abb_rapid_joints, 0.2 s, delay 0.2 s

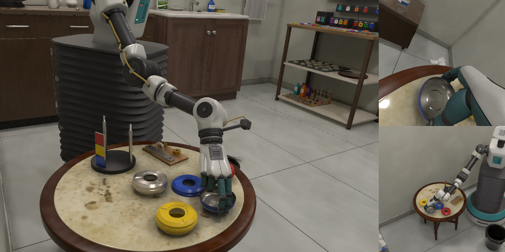R joints 51 22 44 -13 -57 55, 625 -530 538, 0 -1 -100, 51 -86 1, 92, tips 15 -7 124, 23 99 126, 6 99 126, -10 43 56, -22 42 51. Torso joints 138. Base. Camera 770 -1249 1030, -29 88 -38, 94 34 6
MoveAbsJ [51.1,21.6,44.0,-13.0,-56.6,55.1], vmax, fine, tool0;
g_MoveTo 91.6;
Set_thumb [14.5,-7.5,124.3];
Set_index [23.2,99.3,125.5];
Set_middle [6.0,99.0,126.2];
Set_ring [-10.5,43.2,55.8];
Set_little [-21.9,41.8,50.8];
Set_torso [137.7];
Set_base [0.0,0.0,0.0];

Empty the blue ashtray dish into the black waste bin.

MoveAbsJ [51.7,21.1,40.6,-14.4,-53.7,56.3], vmax, fine, tool0;
g_MoveTo 76.9;
Set_thumb [15.3,12.6,127.3];
Set_index [22.1,86.3,127.6];
Set_middle [6.4,89.9,126.0];
Set_ring [-10.3,42.6,55.8];
Set_little [-21.5,41.7,50.8];
